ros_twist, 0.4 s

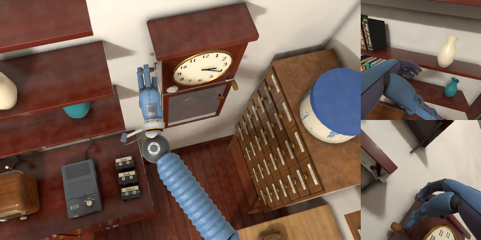R 734 -504 1672, 90 -13 -41, 40 -6 91, 60, tips 15 4 143, 24 79 142, 6 79 142, -9 31 71. L 481 13 1757, 45 -66 -60, -86 -51 -9, 116, tips 15 27 139, 23 -111 142, 6 -111 142, -11 -111 137. Camera 235 -447 2622, 33 -13 -93, -26 -96 4

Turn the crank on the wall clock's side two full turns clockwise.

right_twist: {linear: {x: 0.027, y: -0.006, z: -0.024}, angular: {x: 0.00, y: 0.00, z: 0.00}}
right_gripper: {position: 0.048}
right_thumb: {thumb_x: 0.000, thumb_y: 0.015, thumb_z: 0.001}
right_index: {index_x: 0.000, index_y: -0.013, index_z: 0.000}
right_middle: {middle_x: 0.000, middle_y: -0.013, middle_z: 0.000}
right_ring: {ring_x: 0.000, ring_y: 0.000, ring_z: 0.000}
left_twist: {linear: {x: 0.000, y: 0.000, z: 0.000}, angular: {x: 0.00, y: 0.00, z: 0.00}}
left_gripper: {position: 0.116}
left_thumb: {thumb_x: 0.000, thumb_y: 0.000, thumb_z: 0.000}
left_index: {index_x: 0.000, index_y: 0.000, index_z: 0.000}
left_middle: {middle_x: 0.000, middle_y: 0.000, middle_z: 0.000}
left_ring: {ring_x: 0.000, ring_y: 0.000, ring_z: 0.000}
